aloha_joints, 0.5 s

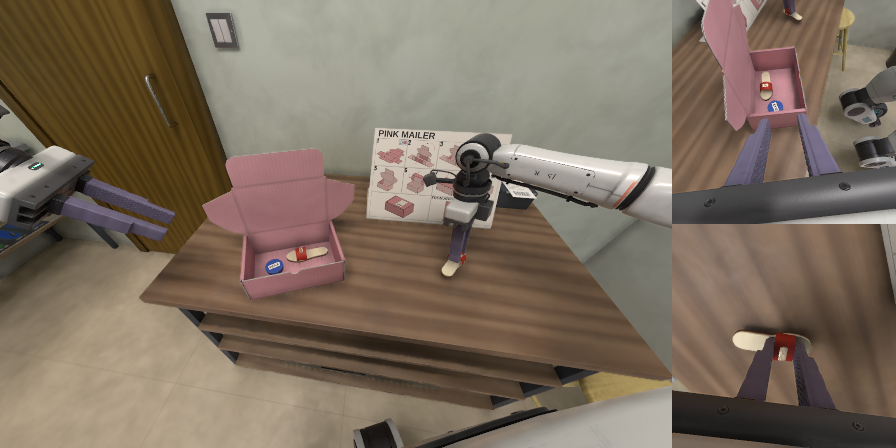R joints 85 62 -91 91 -93 97 -4, 437 -410 720, -18 -11 -98, 55 -84 0, 26. L joints 100 59 -94 81 -41 79 -68, 504 211 897, -2 -73 -68, -100 -2 5, 36. Torso joints 191. Base. Head -14 43. Camera 151 -20 1166, 71 -17 -68, -24 -97 0
[1.748, 1.023, -1.645, 1.415, -0.722, 1.375, -1.183, 0.28, 1.488, 1.088, -1.593, 1.588, -1.627, 1.687, -0.078, 0.20, 0.191, 0.000, 0.000, 0.000, -0.238, 0.750]

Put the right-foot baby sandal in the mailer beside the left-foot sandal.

[1.564, 0.920, -1.624, 1.092, -0.405, 1.506, -1.038, 0.28, 1.654, 0.979, -1.535, 1.650, -1.550, 1.877, -0.180, 0.18, 0.191, 0.000, 0.000, 0.001, -0.236, 0.750]
